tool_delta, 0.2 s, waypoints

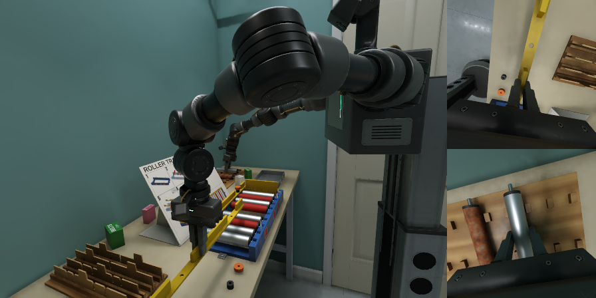R 3 414 1462, -23 97 10, 40 0 92, 31. L -73 322 479, 0 100 0, -91 0 41, 7. Base. Camera 452, -1 18 98, 100 5 0

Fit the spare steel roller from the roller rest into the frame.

R510498448500500500485 L500499499500500500493 B500500500
